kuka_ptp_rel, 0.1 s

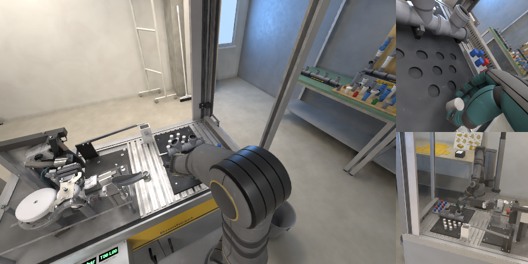R joints -27 1 -20 137 -56 41 112, 392 -47 21, 0 1 -100, 50 -87 0, 23, tips 13 21 104, 18 57 106, 3 58 105. Torso joints 496. Base. Camera 16 123 619, 69 -33 -65, -43 -90 0

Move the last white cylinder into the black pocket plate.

PTP_REL {A1 0.05, A2 0.16, A3 -0.03, A4 0.06, A5 -0.18, A6 -0.20, A7 0.20}
GRIP(15.5)
